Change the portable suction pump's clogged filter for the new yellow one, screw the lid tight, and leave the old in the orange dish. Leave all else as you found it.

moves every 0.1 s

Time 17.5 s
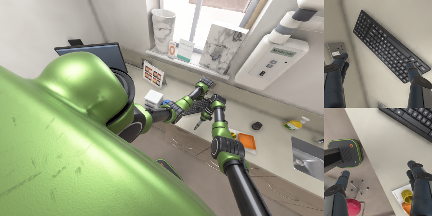C557 R577699343500600500571500570126t500425646i512574647m488574647e566620274 L583694396534588534437548438126t500575645i512426647m488426647e514632326 E545558

R500499498t500501500i500499500m500499500 L500499498t500499500i500501500m500501500
R504499496501506499500t500509500i500491500m500491500 L499499496500504500500t500491500i500509500m500509500
R512501494502515497500t500512500i500488500m500488500 L499499492499511501500t500488500i500512500m500512500
R522502487503527495500t500511500i500489500m500489500 L498498485498523503500t500489500i500511500m500511500
R531502478503537494500t500510499i500490499m500490499 L498498477497536506500t500489500i500511500m500511500
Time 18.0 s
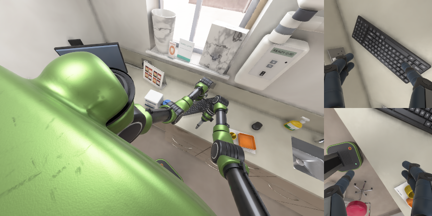C557 R581700341504600501582496557106t500438646i512561647m488561647e567624271 L583694393537589527429546447107t500563646i512439647m488439647e514632326 E545558

R537500464501546494500t500511500i500489500m500489500 L498499471496546508500t500489500i500511500m500511500
R541498451500552495500t500511500i500489500m500489500 L499499467496552511500t500489500i500511500m500511500
R541495439499556498500t500512500i500488500m500488500 L499499465497555513500t500489500i500511500m500511500
R540493430499558500500t500511500i500489500m500489500 L499498464499556515500t500489500i500511500m500511500
R538491425499559502500t500511500i500489500m500489500 L499498464501557516500t500489500i500511500m500511500
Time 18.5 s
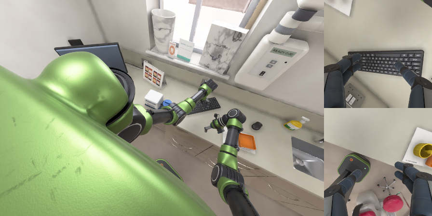C557 R597699322508600497599492490072t500455646i512544647m488544647e569642248 L583694381532595499405532506073t500546646i512455647m488455647e516632324 E545558

R537491424500560503500t500511500i500488500m500488500 L499498463504557516500t500489500i500511500m500511500
R536491426502560503500t500512500i500488500m500488500 L499499463506557516500t500489500i500512500m500512500
R537493430503560503500t500512500i500488500m500488500 L498499462508557514500t500488500i500512500m500512500
R537494435504557502500t500512500i500488500m500488500 L498499463510557512500t500488500i500512500m500512500
R537495440504554501500t500513500i500487500m500487500 L498500462510557510500t500495499i500504499m500504499
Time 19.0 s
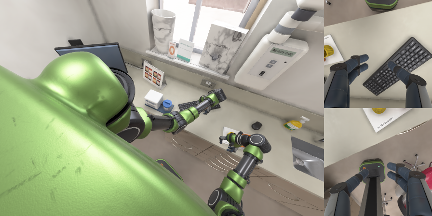C557 R611696295500600497563497422037t500472646i512527647m488527647e564653224 L582694367508599492433512573040t500529646i512472647m488472647e516637314 E545558

R533495448503547500500t500513500i500487500m500487500 L498500463510558507500t500484495i500513497m500513497
R527496458503539499500t500505499i500496499m500496499 L497500463509558505500t500497499i500502499m500502499
R519497471502529499500t500515494i500488496m500488496 L496500464507558502500t500487497i500510498m500510498
R511498482501519499500t500504499i500496499m500496499 L496500464504557501500t500504502i500498501m500498501
R506499490501512499500t500513495i500489497m500489497 L497499464502557500500t500494499i500505500m500505500
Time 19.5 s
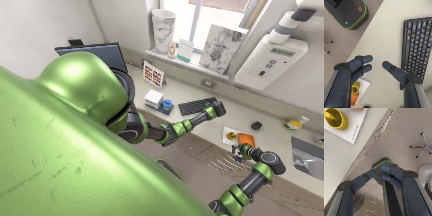C557 R621695282499600500523501403009t500487643i512514645m488514645e558655213 L582695353499600499503501600023t500520644i512479645m488479645e505647300 E545558

R503500494500506499500t500497503i500501502m500501502 L497499464501557499500t500506502i500497501m500497501
R501499497500503499500t500504499i500496499m500496499 L497499465501556499500i500498501m500498501
R500499499t500511496i500491497m500491497 L497500466500554499500
Rt500496502i500503501m500503501 L497499471500547499500
L498499477500537499500
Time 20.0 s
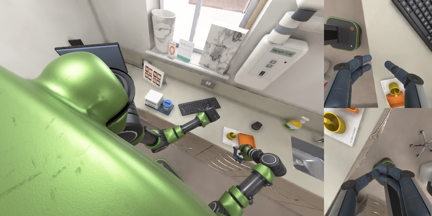C557 R622695281500600500519500402000t500492643i512509645m488509645e557655212 L581695340499600500568501573029t500524645i512478646m488477646e492653293 E545558

L498499484500526499500
L498500490500517499500
L499500494
Rt500499500 L499500497500505500500
L499499498
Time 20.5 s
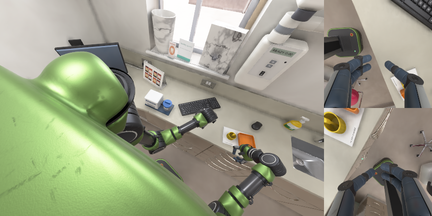C557 R622695281500600500519500402012t500485646i512514646m488514646e557655212 L581695337500600500581500559029t500524645i512477646m488477646e489654292 E545558

R499499499
hold
hold
hold
hold
R498499499 L498499499
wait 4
B501502504
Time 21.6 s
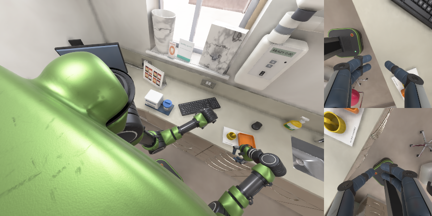C557 R621695281500600500519500402013t500484645i512514646m488514646e557655212 L581694337500600500581500558029t500524645i512477646m488477646e489654292 E545558

B505506516
B510512531
B515518546
B518523558
B521527567
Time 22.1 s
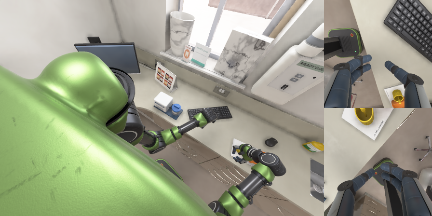C557 R621695282500600501519501402013t500484645i512514646m488514646e556655210 L581695337500600500581500558029t500524645i512477646m488477646e490654291 E545558

B522529572
B523530573
B522528571
B520526565
B516522555
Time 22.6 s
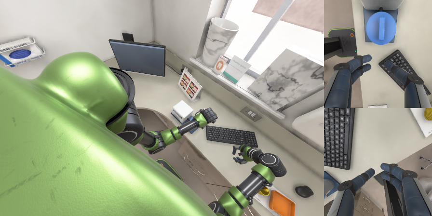C557 R621695280500600500519500402013t500484645i512514646m488514646e556655208 L581695336500600500581500558029t500524645i512477646m488477646e490654289 E545558

B513517542
B508510528
B504504513
hold
hold
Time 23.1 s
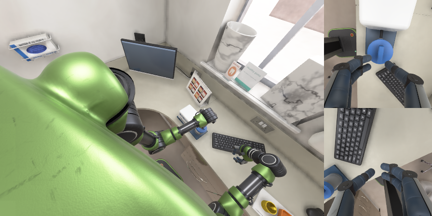C557 R621695280500600500519500402013t500484645i512514646m488514646e557655211 L581694336500600500581500558029t500524645i512477646m488477646e489654291 E545558

hold
hold
hold
hold
hold
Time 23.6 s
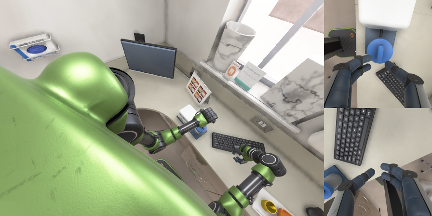C557 R622695281500600500519500402013t500484645i512514646m488514646e557655212 L581695336500600500581500558029t500524645i512477646m488477646e489654291 E545558

hold
hold
hold
hold
hold
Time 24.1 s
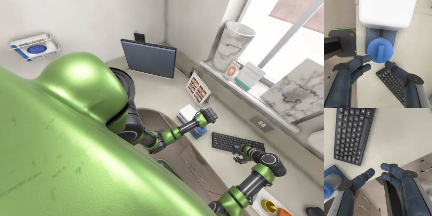C557 R621695281500600500519500402013t500484645i512514646m488514646e557655212 L581694337500600500581500558029t500524645i512477646m488477646e489654292 E545558

E498500
E485501
E459503
E426505
E393506
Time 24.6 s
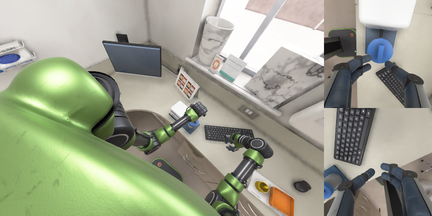C558 R611694303500600500537500407013t500484645i512514646m488514646e560655223 L561694350500600500569500572029t500524645i512477646m488477646e478654289 E535559

E367508
E351509
E346510
E352509
E369508
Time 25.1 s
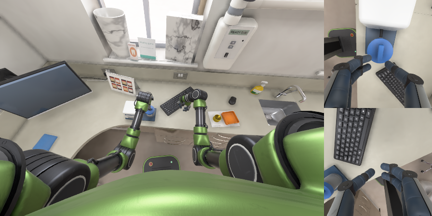C561 R532694362500600500591500459013t500484645i512514646m488514646e551655270 L464694361500600500499500600029t500524645i512477646m488477646e447653260 E491561

E396506
E431504
hold
hold
hold
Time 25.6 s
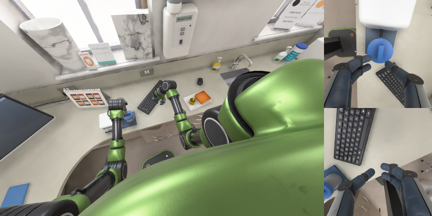C562 R493694367500600500599500488013t500484645i512514646m488514646e539654284 L427693345500600500469500595029t500524645i512477646m488477646e442653244 E473562

hold
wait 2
L500501499
L497507500
L494516501500501500500
L493523502
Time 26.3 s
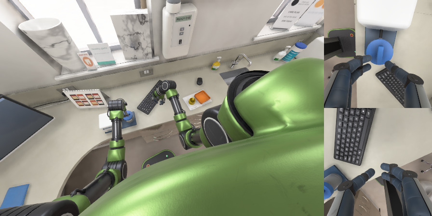C562 R493694367500600500599500488013t500484645i512514646m488514646e538654284 L426696345500600500469500595029t500524645i512477646m488477646e442653244 E473562

L493527502
L495526501
L498522500
L500516499
L500510499
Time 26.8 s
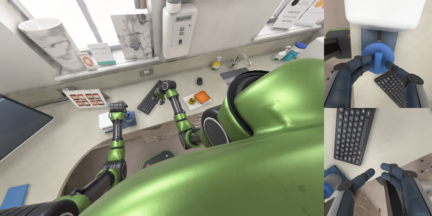C562 R493694367500600500599500488013t500484645i512514646m488514646e539654284 L425705346500600500470500595029t500524645i512477646m488477646e442653244 E473562

L500506498
L500503499
hold
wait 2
Lt500496500i500504500m500504500
Li500505500m500505500
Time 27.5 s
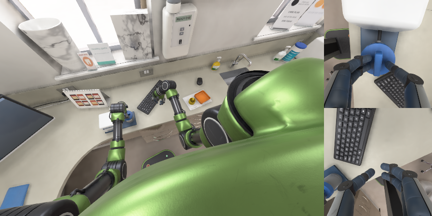C562 R493694367500600500599500488013t500484645i512514646m488514646e539654284 L425706346500600500470500595028t500523645i512478647m488478647e442653243 E473562

Lt500495500i500505500m500505500
Lt500495500i500505500m500505500
Lt500496500i500505500m500505500
Lt500495500i500505500m500505500
Lt500495500i500505500m500505500
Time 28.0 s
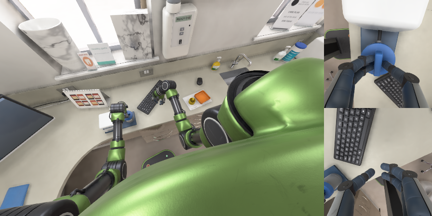C562 R493694367500600500599500488013t500484645i512514646m488514646e538654284 L425706346500600500470500595014t500516645i512485647m488485647e442653243 E473562

Lt500498500i500500499m500500499
Lt500491496i500508497m500508497
Lt500482490i500516493m500516493
Lt500475485i500522490m500522490
L500499499501496500500t500476487
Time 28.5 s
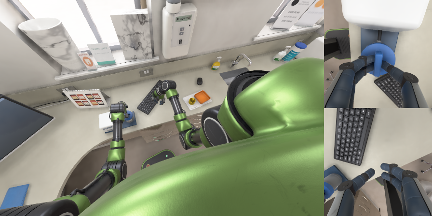C562 R493694367500600500599500488013t500484645i512514646m488514646e539654284 L425707346500600500470500595010t500513644i512486646m488486646e442653243 E473562

L500499499501492500500
L500498499501485500500
L500498499500479500500
L500499499500473500500
L500499499501469500500i500518492m500523490
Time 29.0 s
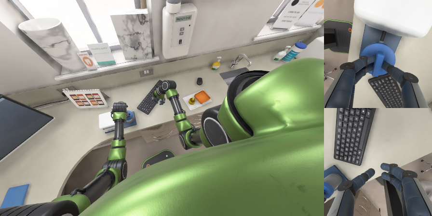C562 R493694367500600500599500488013t500484645i512514646m488514646e539654284 L425707346500600500449500586010t500513644i512488646m488485646e442652244 E473562

L500498499501469500500
L500498499501471500500
L500499499500476500500
L500499499500482500500
hold
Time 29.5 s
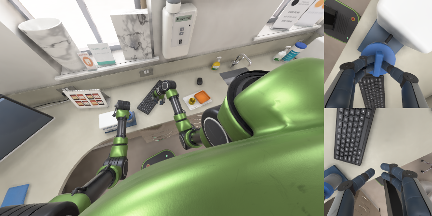C562 R493694367500600500599500488013t500484645i512514646m488514646e538654284 L425707346501600500424500565010t500513644i512487646m488486646e443652248 E473562

hold
hold
hold
L500499499500499501500
hold
hold
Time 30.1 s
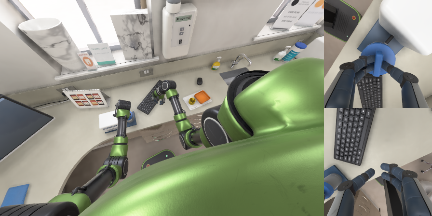C562 R493694367500600500599500488013t500484645i512514646m488514646e538654284 L425707346500600500422500562010t500513644i512487646m488486646e443651248 E473562

hold
Lt500482492i500515494m500517493
L500498498t500494498i500505498m500506498
L498498496500500499500t500501500i500499500m500499500
L497498493t500502500i500498500m500498500
L496498487t500503500i500497500m500497500
L498498480500501499500t500503500i500496500m500496500
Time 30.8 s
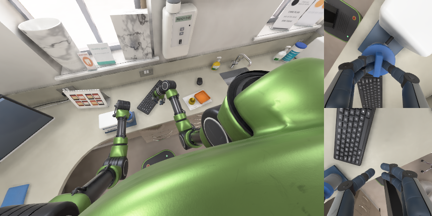C562 R493694367500600500599500488013t500484645i512514646m488514646e538654284 L424706344501600500422501562016t500517645i512485646m488484647e443652247 E473562

L504499472499505499500t500513500i500487500m500488500
L512499467499510499500t500518500i500485500m500486500
L518499470498515499500t500517499
L523499477498517498500t500511499i500493500
L523499487498518498500m500497500
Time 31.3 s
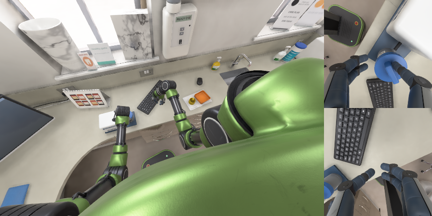C562 R493694367500600500599500488013t500484645i512514646m488514646e539654284 L428706335502600498430502572055t500542645i512469647m488469647e444654237 E473562

L523499496498518498500t500499500
L521499507499518498500t500495500
L519499516499517499500t500493500
L513499525500514499500t500495500
L504499531t500499501
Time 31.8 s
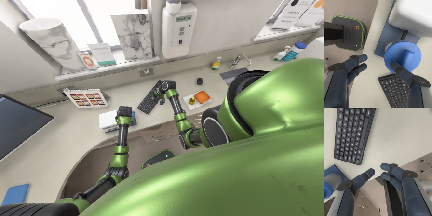C562 R493693367500600500599500488013t500484645i512514646m488514646e539654285 L435706337503600496448505585048t500534644i512468647m488468647e444654238 E473562

L492499530
L481499525
L473499515
L471499505
L472498494
